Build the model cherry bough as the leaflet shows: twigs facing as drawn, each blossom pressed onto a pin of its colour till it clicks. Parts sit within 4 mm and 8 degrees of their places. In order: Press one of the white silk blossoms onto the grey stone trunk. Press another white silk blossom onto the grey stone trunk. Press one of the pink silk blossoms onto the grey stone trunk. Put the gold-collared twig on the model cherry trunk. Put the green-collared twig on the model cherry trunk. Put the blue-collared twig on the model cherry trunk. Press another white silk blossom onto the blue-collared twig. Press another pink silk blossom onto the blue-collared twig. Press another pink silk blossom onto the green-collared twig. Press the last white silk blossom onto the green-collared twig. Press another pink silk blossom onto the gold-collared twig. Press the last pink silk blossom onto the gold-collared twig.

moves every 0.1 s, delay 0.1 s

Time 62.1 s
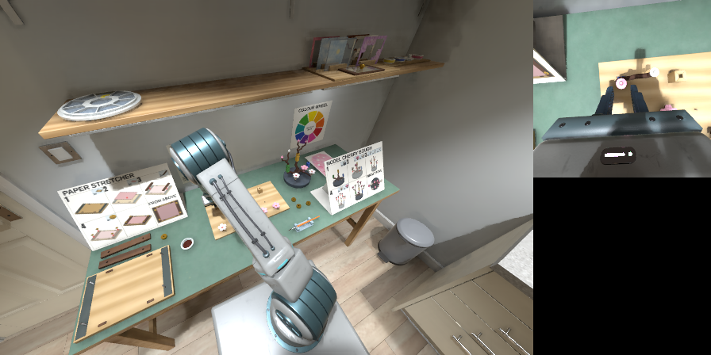C543 R436680392478588543589500545030e466554322

Re486504488
Re482506485
Re483507485
R500500499
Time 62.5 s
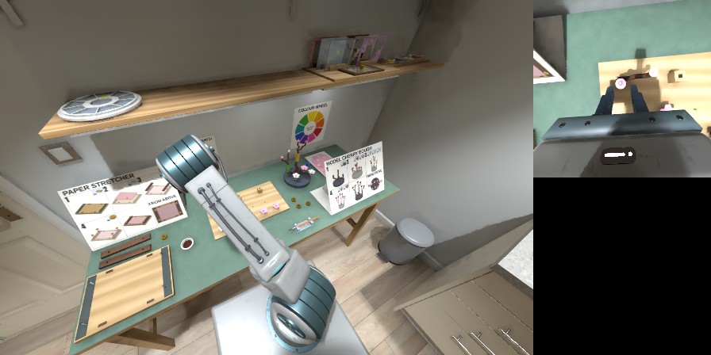C543 R436680392478588543589500545030e460557317

hold
hold
hold
R498507504
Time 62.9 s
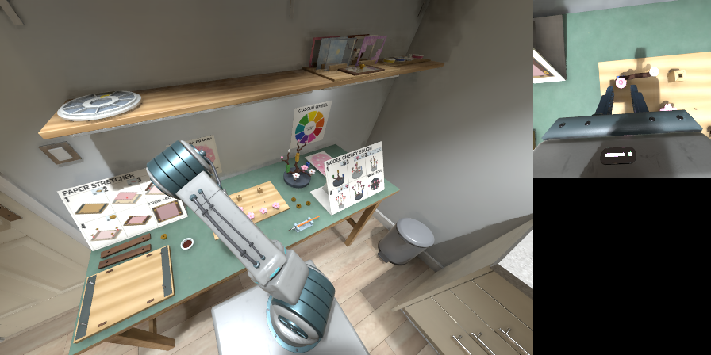C543 R436679392478588543589500545030e459557316

R496514508
R495517510
R496513508500499501500
R499507504
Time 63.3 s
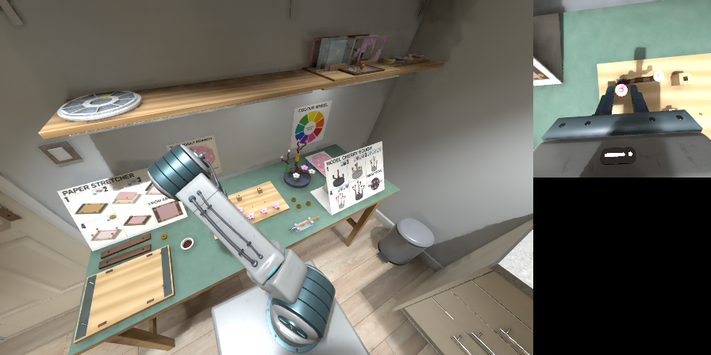C543 R434685394478588543589500545030e457562319

hold
hold
R500500499500500500470
hold
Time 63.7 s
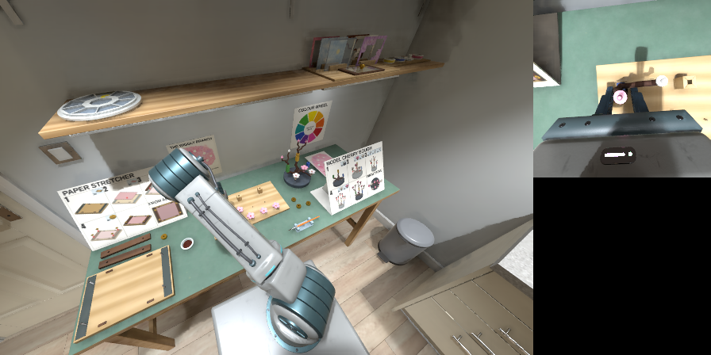C543 R434686395477587543589501545028e456563319

hold
hold
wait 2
R500492500
R501482500
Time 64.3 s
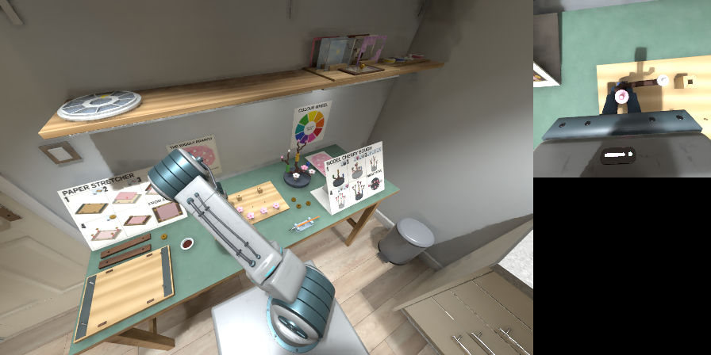C543 R434686395477587543589501545014e456562319

R501473500
R502469501e528472504
R510466504e523474497
R520465507e516477490
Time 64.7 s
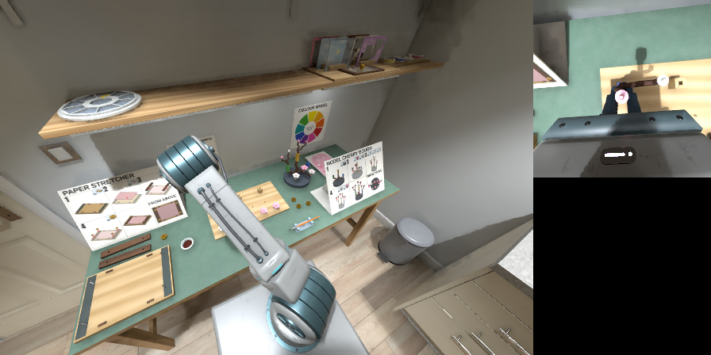C543 R435675395477587543589501545014e466552320

R534469511e519480494
R545474515e525481502
R554479519e530484509
R555482520e530487510
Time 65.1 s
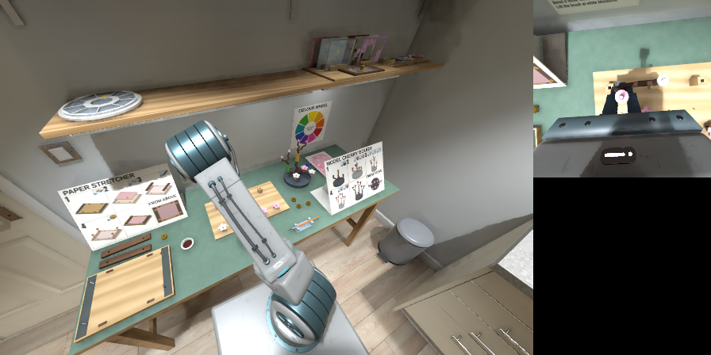C543 R449663400477587543589501545014e476544319

R554484519e528490510
R554484519e525492509
R555484519e524493510
R555484519
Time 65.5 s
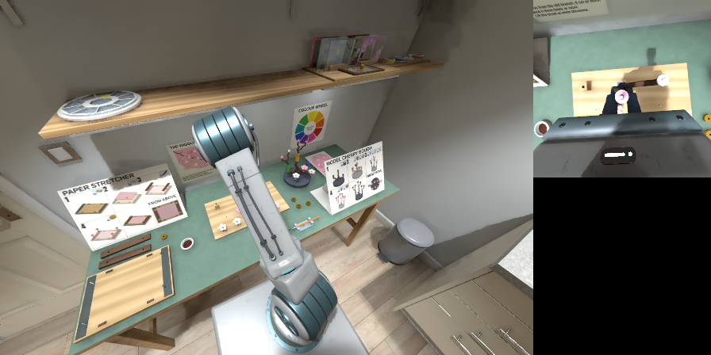C543 R471656409477587543589501546014e486541323

R555484520
R555484520
R555485520500500499500
R555486520
